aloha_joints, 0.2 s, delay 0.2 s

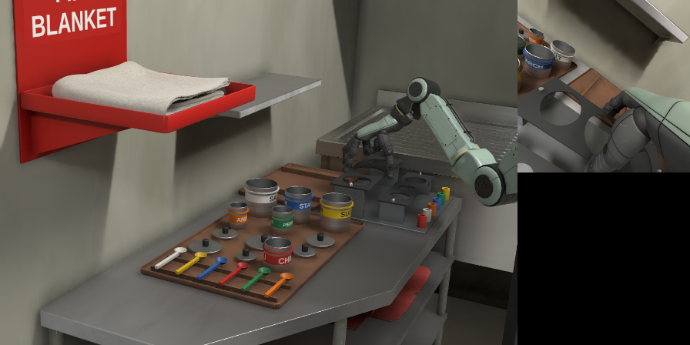R joints -55 37 88 21 -94 -27, 389 594 94, -3 0 -100, 1 100 0, 104, tips 19 -5 149, 31 119 151, 8 118 150, -14 51 67. Torso joints 545. Base. Camera -1619 -2 716, 87 40 -30, 43 -90 5
[-0.955, 0.650, 1.532, 0.369, -1.639, -0.471, 0.90, 0.019, -0.005, 0.149, 0.031, 0.119, 0.151, 0.008, 0.118, 0.150, -0.014, 0.051, 0.067, 0.545, 0.000, 0.000, 0.000]

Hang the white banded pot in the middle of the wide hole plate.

[-0.955, 0.686, 1.556, 0.371, -1.695, -0.449, 0.90, 0.019, -0.005, 0.149, 0.030, 0.118, 0.151, 0.008, 0.118, 0.150, -0.014, 0.051, 0.068, 0.545, 0.000, 0.000, 0.001]
